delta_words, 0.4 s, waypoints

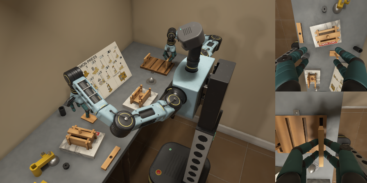R 236 1004 1497, 0 100 0, 88 0 -48, 5, tips 19 -11 130, 19 11 131, -19 11 131, -19 -11 131. L -291 830 783, 0 100 0, -87 0 49, 70, tips 19 43 131, 19 -43 131, -19 -43 131, -19 43 131. Base. Camera 1113, -1 67 74, 100 1 0

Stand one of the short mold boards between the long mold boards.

R left 2 up 58 near 4 ccw 2 close 5t500520489i500469480m500468478r500532479 L right 0 close 1t500500500m500500500r500500500 B500500500
